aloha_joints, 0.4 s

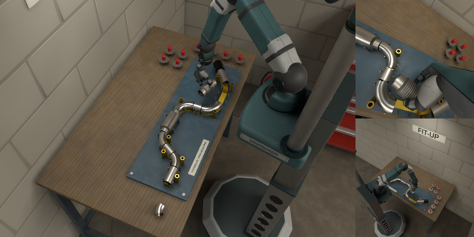R joints 20 53 110 16 -11, 437 -127 975, -59 9 -80, 79 -12 -60, 26, tips 15 18 124, 14 74 125, 6 45 63. Torso joints 880. Base. Camera -69 853 2162, 34 -49 -80, -82 -57 0
[0.346, 0.924, 1.922, 0.287, -0.192, 0.27, 0.015, 0.018, 0.124, 0.014, 0.074, 0.125, 0.006, 0.045, 0.063, 0.880, 0.000, 0.000, 0.000]

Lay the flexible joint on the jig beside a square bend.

[0.470, 0.922, 2.023, 0.196, -0.631, 0.11, 0.017, 0.045, 0.117, 0.018, 0.049, 0.118, 0.006, 0.045, 0.063, 0.880, 0.000, 0.000, 0.000]
